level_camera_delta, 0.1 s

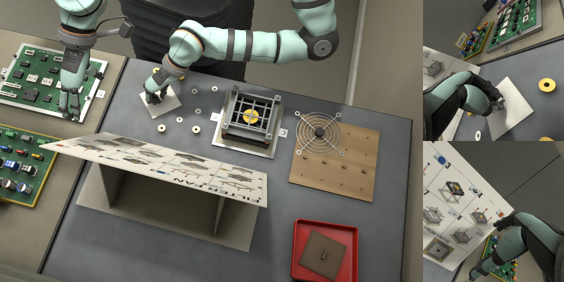R -246 689 391, 0 100 0, -41 0 -91, 81, tips 13 -10 103, 18 89 104, 3 90 105. L -138 914 516, 0 100 0, 84 0 54, 1, tips 13 -33 104, 21 -45 105, 5 -47 105. Base. Camera 933, 0 92 39, 100 0 0

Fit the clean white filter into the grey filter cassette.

R500500500 L500501499500500500499t501489496i499505498m500504498 B500500500
